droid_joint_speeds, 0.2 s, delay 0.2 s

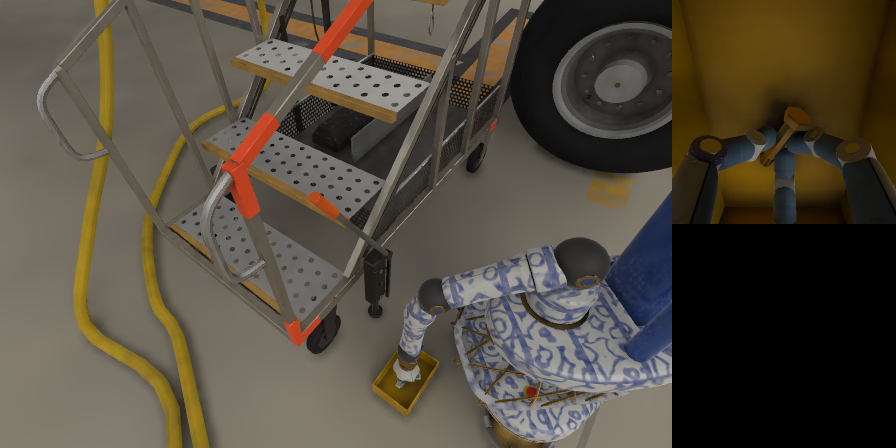R joints 11 113 4 64 -50 4 -69, 408 -45 23, 0 0 -100, -27 96 0, 8, tips 0 -16 146, 8 6 143, -9 6 144. Torso joints 198. Camera 592 448 1483, 0 -67 -74, -99 9 -8

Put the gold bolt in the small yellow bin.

[0.00, 0.00, 0.00, 0.00, 0.00, 0.00, 0.00, 0.92, -0.003, -0.027, 0.006, 0.012, 0.017, 0.006, -0.002, 0.010, 0.002, 0.000]
